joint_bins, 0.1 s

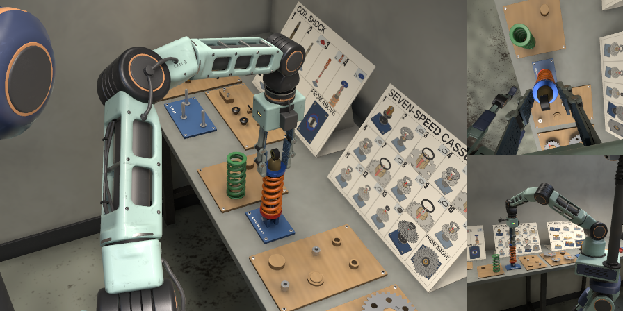R joints -33 54 -60 79 -133 -73 -80, 607 -11 193, 0 0 -100, 76 -65 0, 50. Torso joints 385. Base. Camera -369 -291 1053, 72 28 -64, 37 -93 1

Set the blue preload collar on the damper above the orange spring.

126 132 122 127 133 124 167 72 128 128 128 128
